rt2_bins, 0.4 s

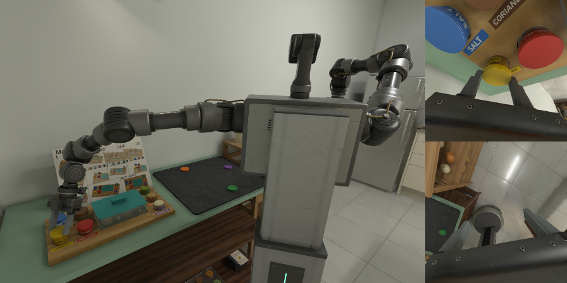R 561 -279 1179, 0 0 -100, 0 -100 0, 110. L -228 803 848, -43 3 -90, -7 -100 0, 56. Base. Camera -736 129 1402, 93 20 -30, 22 -98 3

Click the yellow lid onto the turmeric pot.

0 128 128 128 128 128 128 0 128 128 123 128 128 100 153 128 128 128
